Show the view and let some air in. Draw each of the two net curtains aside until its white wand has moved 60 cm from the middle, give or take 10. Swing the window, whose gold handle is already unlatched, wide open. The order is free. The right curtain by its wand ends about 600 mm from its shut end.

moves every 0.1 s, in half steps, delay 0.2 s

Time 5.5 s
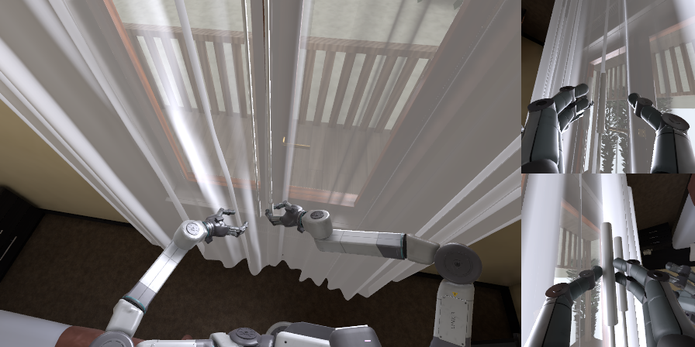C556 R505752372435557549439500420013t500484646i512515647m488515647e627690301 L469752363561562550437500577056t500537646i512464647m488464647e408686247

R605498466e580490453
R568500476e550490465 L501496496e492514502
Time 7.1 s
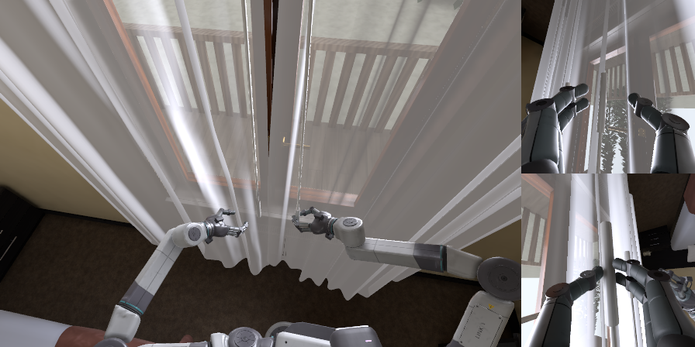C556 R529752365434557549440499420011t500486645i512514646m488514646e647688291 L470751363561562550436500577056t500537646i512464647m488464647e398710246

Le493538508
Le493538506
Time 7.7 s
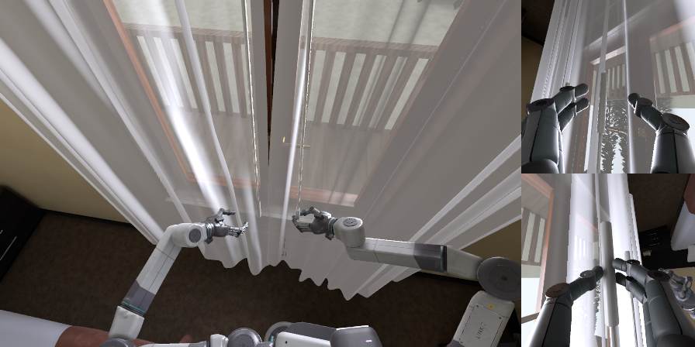C556 R529752365434557549440499420011t500486645i512514646m488514646e647688291 L470752363561562550436500577056t500537646i512464647m488464647e396721248

R602498469 L509496496500492500500
R617498463 L517496494500484500500
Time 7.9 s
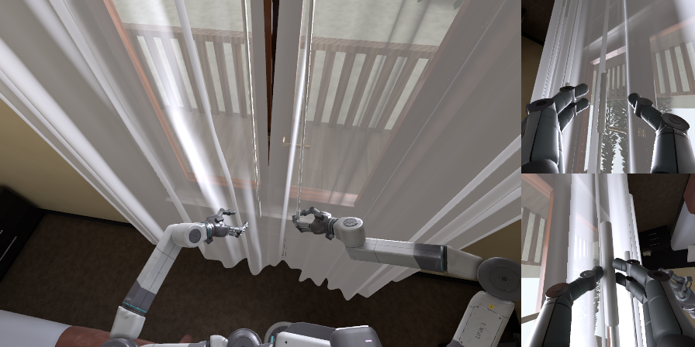C556 R530752365434557549440500420011t500486645i512514646m488514646e648688290 L470752363561561550436500577056t500537646i512464647m488464647e396724248

R615498466 L523496495500476502500e500496498
R615498466 L523498495500468502500
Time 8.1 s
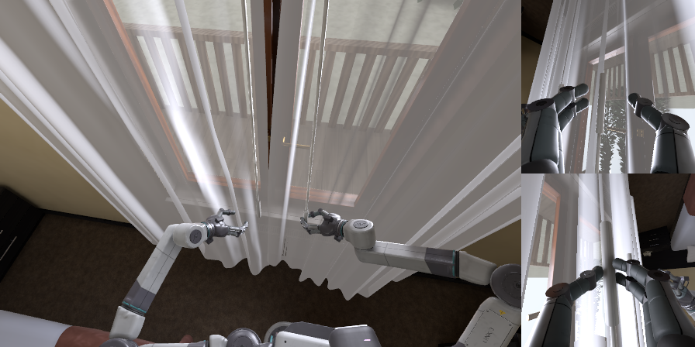C556 R540752362435557549440500420011t500486645i512514646m488514646e656688284 L470752363560561552434501575056t500537646i512464647m488464647e396723248

R600500469 L524498497500468500500
R573502477 L520498496500476500500
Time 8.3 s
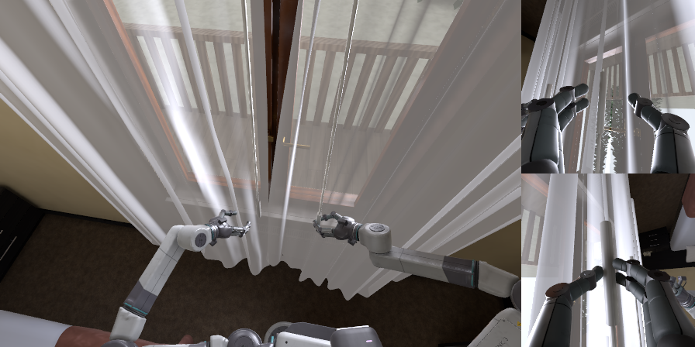C556 R552751359434557549440500420011t500486645i512514646m488514646e663686275 L472752363555562556428500570056t500537646i512464647m488464647e396723247

R552502485 L516498499500482500500
R545500489 L512498498500484500500
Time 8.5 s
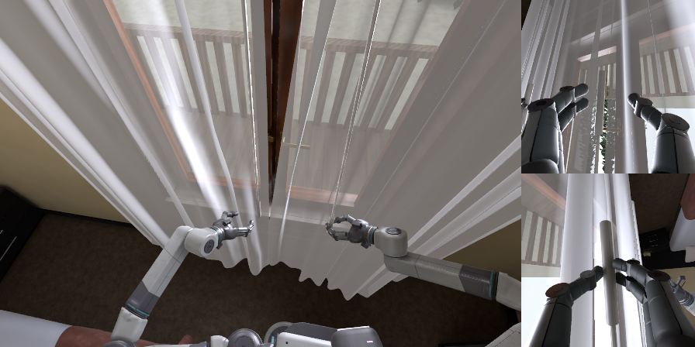C556 R562751356434557550440500420011t500486645i512514646m488514646e667682266 L474752363548562562421500561056t500537646i512464647m488464647e396721247

R545500489502502500500 L512498498500486500500
R546500484e528516468 L515496495500486500500
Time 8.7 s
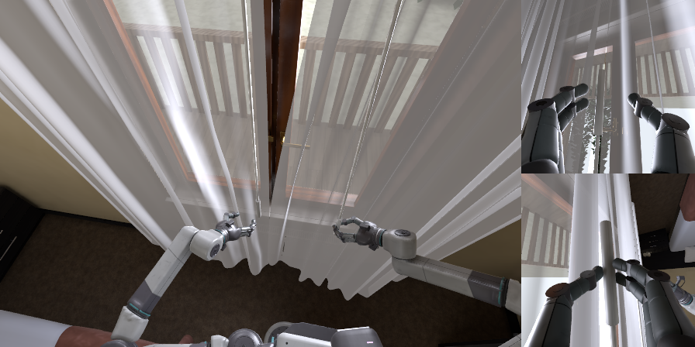C556 R568751354434557549440500420011t500486645i512514646m488514646e667680262 L476752363544562565417500556056t500537646i512464647m488464647e396720248

R561502479e561560459 L521496494500480500500
R578502474e584600444 L525496495500472500500
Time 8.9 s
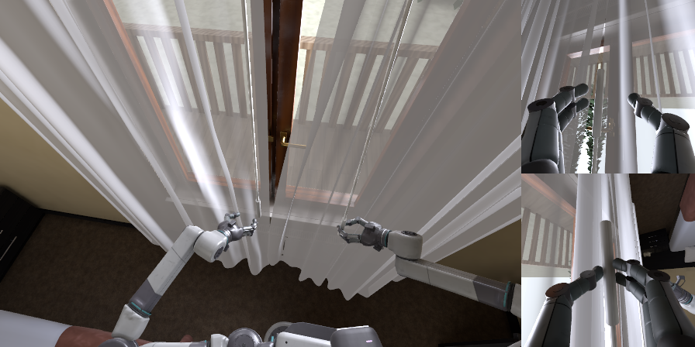C556 R572751353434557550439500421011t500486645i512514646m488514646e669679258 L477752363540562568414500551056t500537646i512464647m488464647e396720249

R596502470498498500500e589630428 L530498496500466500500
R606502468e575638419 L534498497500462500500
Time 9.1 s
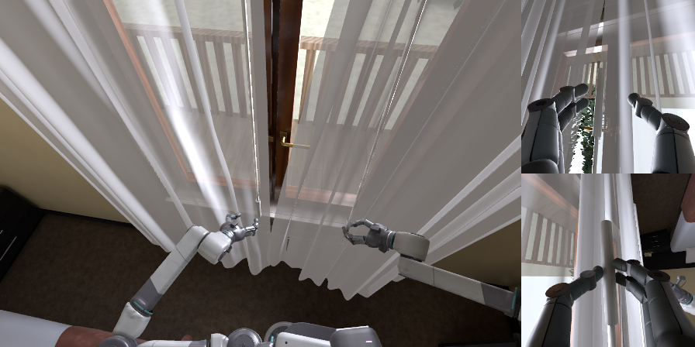C556 R577751352435557551439501421011t500486645i512514646m488514646e674683254 L478752363536562570411500545056t500537646i512464647m488464647e396720251

R613504466e557640412 L532498497500460500500
R615506466e537620411 L532498497500458500500
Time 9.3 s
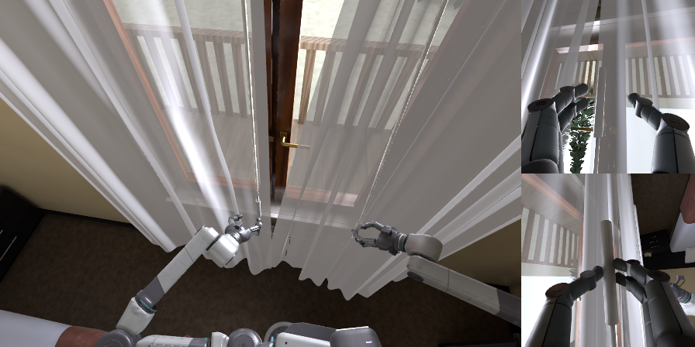C556 R586751349435557550439500420011t500486645i512514646m488514646e684696246 L481752362528562574406500535056t500537646i512464647m488464647e396721256

R616508468t500521490m500482492 L532498497500458500500
R612508471 L533496499500460500500
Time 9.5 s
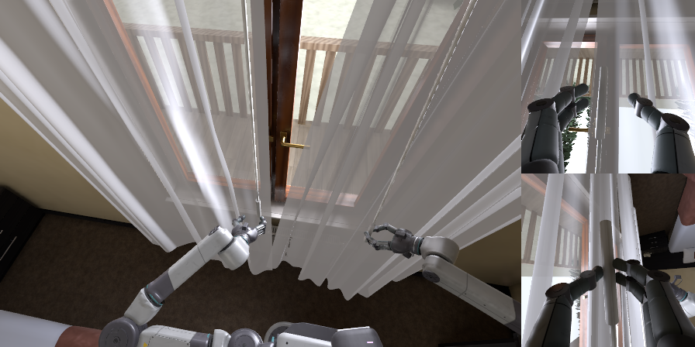C556 R598750346434557550440500420011t500486645i512514646m488514646e690711237 L484752363517561577402500522056t500537646i512464647m488464647e397724265

R615510472 L530498498500460502500
R616512470 L528498498500464502500
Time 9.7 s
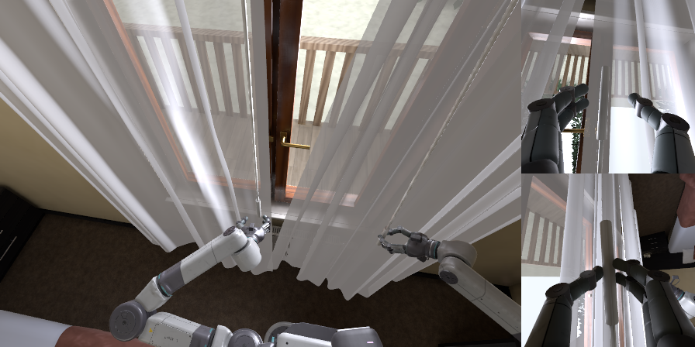C556 R609751343434557550440500420011t500486645i512514646m488514646e692721228 L487752362505561579400500507056t500537646i512464647m488464647e399729278

R618514469 L524498497500470500500
R616514470 L516498497500480500500
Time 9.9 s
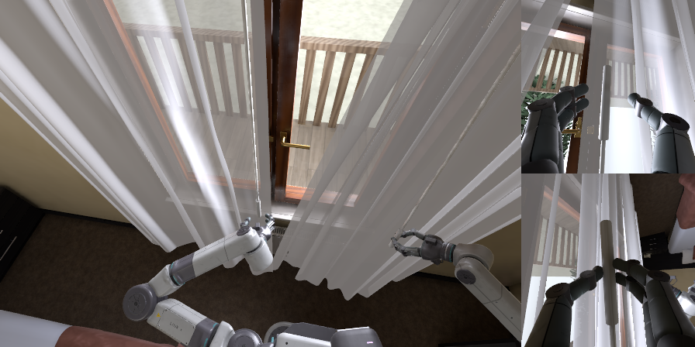C556 R621751340434557550440500420011t500486645i512514645m488514646e693727221 L490752363495561579400500493056t500537646i512464647m488464647e405733290

R616514470e491540465 L509498496500488502500
R614516470e492536471
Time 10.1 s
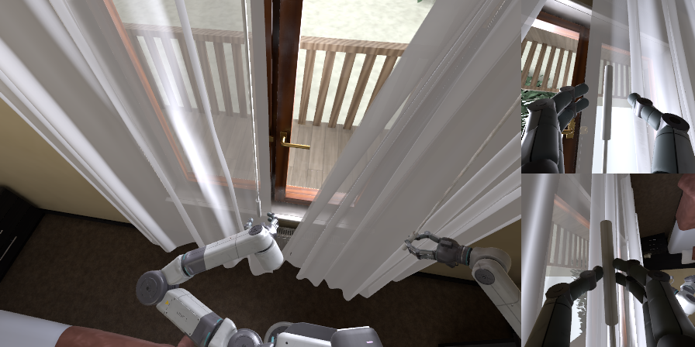C556 R633751338434556550440500420011t500486645i512514645m488514646e692732215 L492752363486561578402500482056t500537646i512464647m488464647e410736299

R615518472e493526477 L502498498
R609518475e495516487
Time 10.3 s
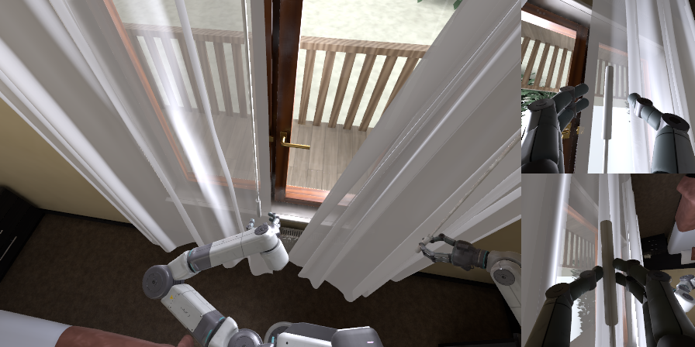C556 R644751335434556550440500420011t500486645i512514645m488514646e691736212 L493752362482561577403500477056t500537646i512464647m488464647e413737303

R601520477
R583520479
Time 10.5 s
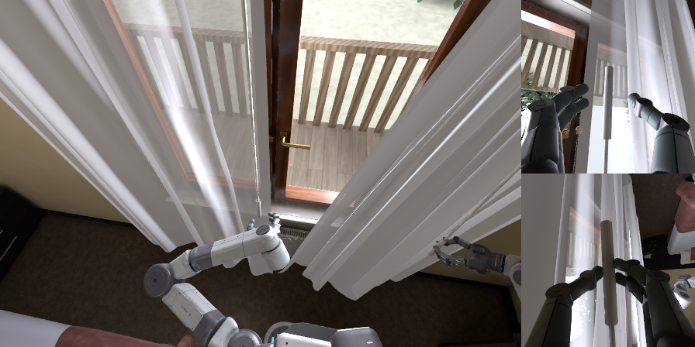C556 R656751332434556550440501420011t500486645i512514645m488514646e690739209 L493752362481561577403500477056t500537646i512464647m488464647e414737304

R554520487
R520518498
